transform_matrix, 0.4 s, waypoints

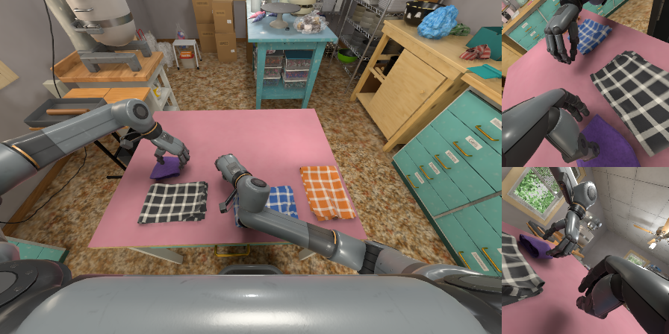R 476 104 181, 44 27 -85, 72 46 52, 6, tips 17 35 123, 25 59 125, 6 58 125, -14 59 121. L 514 306 177, -4 33 -94, -7 94 34, 51, tips 17 -13 124, 27 -80 125, 6 -80 125, -16 -81 121. Base. Head 0 54. Camera 123 0 695, 58 0 -81, 0 -100 0
right matrix: -0.535 0.720 0.442 0.476 0.845 0.461 0.273 0.104 -0.007 0.519 -0.855 0.181; gripper: 0.006; thumb: 0.017 0.035 0.123; index: 0.025 0.059 0.125; middle: 0.006 0.058 0.125; ring: -0.014 0.059 0.121
left matrix: -0.997 -0.068 -0.044 0.514 -0.079 0.939 0.335 0.306 0.018 0.337 -0.941 0.177; gripper: 0.051; thumb: 0.017 -0.013 0.124; index: 0.027 -0.080 0.125; middle: 0.006 -0.080 0.125; ring: -0.016 -0.081 0.121
base: 0.000 0.000 0.000
head: -0.001 0.949

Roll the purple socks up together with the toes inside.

right matrix: -0.535 0.720 0.441 0.476 0.845 0.461 0.273 0.104 -0.007 0.519 -0.855 0.180; gripper: 0.007; index: 0.024 0.058 0.125
left matrix: -0.997 -0.070 -0.045 0.514 -0.081 0.936 0.343 0.304 0.018 0.345 -0.938 0.146; gripper: 0.052; index: 0.026 -0.080 0.125; middle: 0.006 -0.081 0.125; ring: -0.015 -0.081 0.121
head: -0.001 0.946
